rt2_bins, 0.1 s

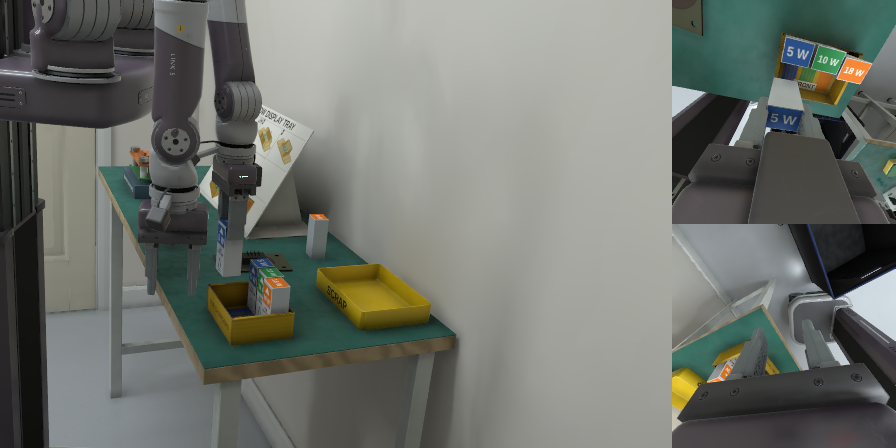R 241 -351 941, 0 1 -100, -99 -10 0, 47. L 308 -140 963, 0 1 -100, 40 -92 -1, 41. Base. Camera 387 -1313 1367, 8 95 -31, 99 -6 10

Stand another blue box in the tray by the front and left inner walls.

0 116 116 129 128 128 123 127 128 124 126 128 128 128 152 128 128 128
